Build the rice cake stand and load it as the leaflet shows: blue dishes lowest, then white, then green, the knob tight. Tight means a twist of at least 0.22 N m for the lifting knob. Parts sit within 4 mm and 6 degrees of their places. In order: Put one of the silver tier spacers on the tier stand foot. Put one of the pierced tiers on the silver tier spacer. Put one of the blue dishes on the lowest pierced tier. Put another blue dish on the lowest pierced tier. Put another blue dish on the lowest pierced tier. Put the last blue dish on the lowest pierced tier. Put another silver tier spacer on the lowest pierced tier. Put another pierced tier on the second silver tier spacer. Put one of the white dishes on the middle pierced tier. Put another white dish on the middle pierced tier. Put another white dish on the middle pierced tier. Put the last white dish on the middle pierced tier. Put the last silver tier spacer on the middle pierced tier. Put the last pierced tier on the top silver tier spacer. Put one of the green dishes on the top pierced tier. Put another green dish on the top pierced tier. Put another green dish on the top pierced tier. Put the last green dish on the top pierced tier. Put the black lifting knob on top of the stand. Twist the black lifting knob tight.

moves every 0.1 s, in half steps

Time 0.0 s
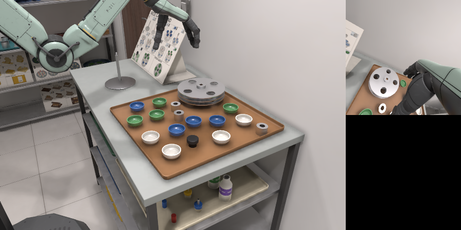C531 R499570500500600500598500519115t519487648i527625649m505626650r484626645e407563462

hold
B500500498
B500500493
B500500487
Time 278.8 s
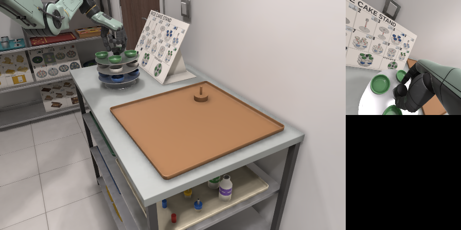C531 R433592565500600501600500491025t519525649i522587650m508552589r487549579e396541478

R500492500
R500484500
R500478500
R499474498
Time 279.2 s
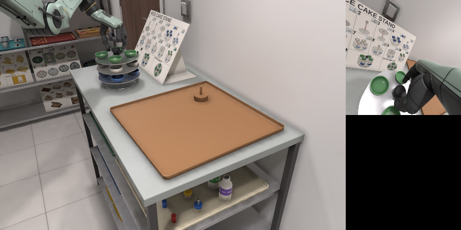C531 R433589565500600501600500491033t519520649i520592650m508552589r487548580e396541478

R497478500498500501500
R497490500
hold
hold
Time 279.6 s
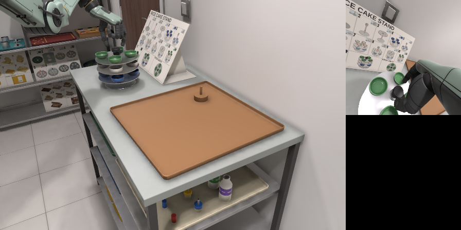C531 R432586565500600500600500491033t519520649i520592650m508552589r487548580e396540478

hold
Rt500499500i500501500
Rt500494502i501508502m499501510
Rt500483502i505516502m498510533
Rt500474500i506524500m498541554
Rt501476498i508521498m501569548
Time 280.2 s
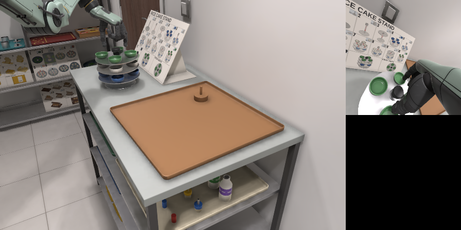C531 R432586565500600500600500491062t519504651i524608652m506562623r487548580e396540478

Rt500483497i507513499m502554528
Ri505508499m502533505
Ri502505499m501514500
Rm500509499
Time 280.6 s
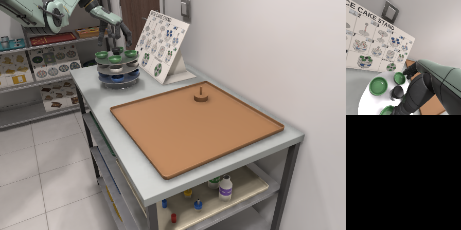C531 R432586565500600500600500491115t519488648i530624650m508620650r487548580e396540478

Rt500504501i500499500m500499500
R502498499500492500500t500507501i500495501m500492500
R502498499502480499500t500510501i500492501m500489500
R502498499502470499500t500511500i500491500m500489500
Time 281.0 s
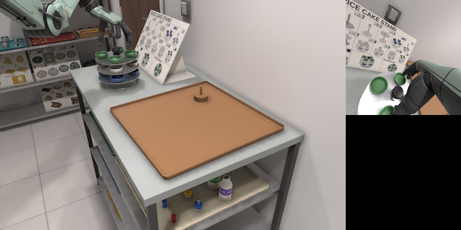C531 R432586565500600500600500498104t519495649i530619650m508617650r487548580e396543476

R502498499500464500500t500511500i500490500m500489500
R502500499500462500500t500510500i500491500m500489500
R500502500500460500500t500510500i500490500m500489500
R500500500500458500500t500511500i500490500m500489500
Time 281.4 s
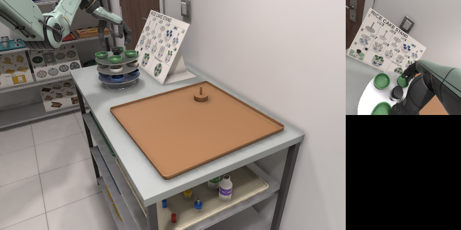C531 R432586565500600500596500527078t519507649i530607650m508603650r487548580e397550470

R500500500500458500500t500510500i500491500m500489500
R500500500502458499500t500509500i500491500m500488500
R502500499502460499500t500509500i500490500m500495500
R502500499501466502500t500508500i500490500m500495500
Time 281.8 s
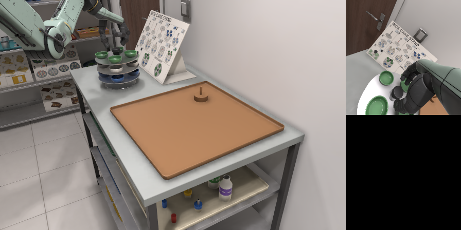C531 R432586565501600500583499556054t519519649i530595650m508590650r487548580e399556463

R500500500501470502500t500502499i500499499m500497499r500500499
R500506500500480500500t500498500i500498500m500499500r499500500
R500512500t500501500i500498500m500499500r499500500
R499518498i500498500r500500501
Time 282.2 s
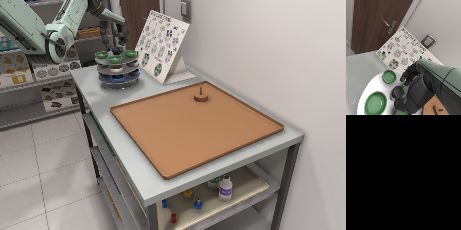C531 R432587565501600500573500568049t519521649i530590650m508588650r486548579e401558461

R499520498t500501500i500499500
R500518500t500501500i500499500m500501500
R500514500t500501500m500501500
R502508499
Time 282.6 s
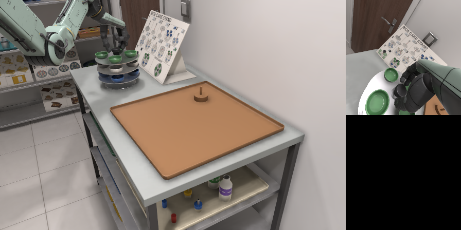C531 R432591565501600500573500568046t519523649i530588650m508588650r487548580e400559460

hold
R500500500m500499500
hold
Rt500501500i500498500
Rt500504500i500495500m500496500
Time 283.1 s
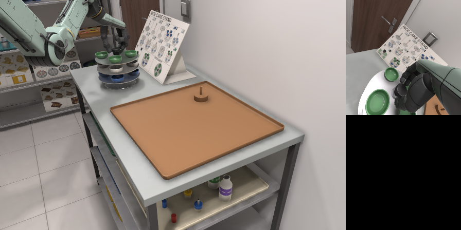C531 R432591565501600500573500568043t519524649i530587650m508587650r487548580e400559460

R500500500500502500500t500508500i500492500m500493500
Rt500510500m500490500
R500498500500502500500t500505500i500494500m500495500
R500500500500504500500t500501499i500498499m500499499
